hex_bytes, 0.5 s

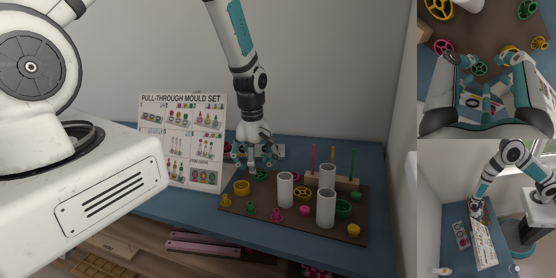R 85 421 681, 0 100 0, -81 0 59, 57, tips 0 -36 146, 34 -11 146, 21 30 146, -22 30 147, -35 -11 146. Base. Camera 495, -6 42 90, 99 13 0

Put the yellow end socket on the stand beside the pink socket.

A848DE8187F0803885A3A800800800800800800800800800800800800800800800800800800
